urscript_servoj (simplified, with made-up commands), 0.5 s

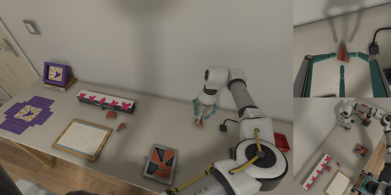R joints -45 124 58 68 -73 89 -37, 673 -426 47, 0 0 -100, -71 -70 0, 48, tips 0 -31 199, 26 15 200, -26 15 200. Torso joints 153. Base. Camera 123 -298 721, 67 22 -71, 27 -96 -4
servoj([-0.7868, 2.1709, 1.0132, 1.1847, -1.2704, 1.5548, -0.6441])
rq_move(184)
set_thumb([0.000, -0.031, 0.199])
set_index([0.026, 0.015, 0.200])
set_middle([-0.026, 0.015, 0.200])
set_torso([0.153])
set_base([0.000, 0.000, 0.0000])

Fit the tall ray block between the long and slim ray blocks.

servoj([-0.7990, 2.1663, 1.0075, 1.1956, -1.2730, 1.5325, -0.6395])
rq_move(185)
set_index([0.027, 0.015, 0.200])
set_base([0.000, 0.000, -0.0001])
